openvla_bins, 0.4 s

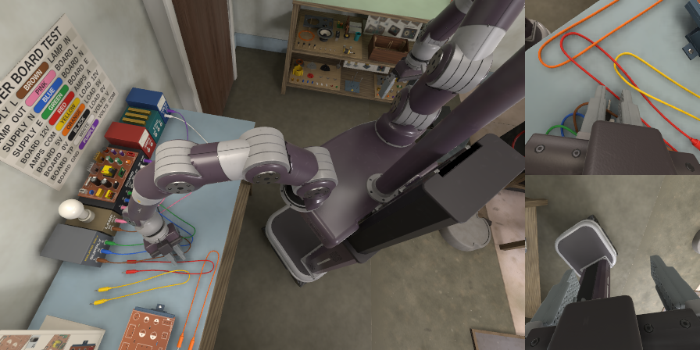R 491 -309 891, -3 44 90, 97 -20 13, 94. L -275 268 782, 25 76 60, -84 48 -26, 19. Base. Camera 872, 4 -44 -90

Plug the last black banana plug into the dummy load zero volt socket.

128 128 128 128 128 128 255 118 122 146 127 127 128 80 128 128 128
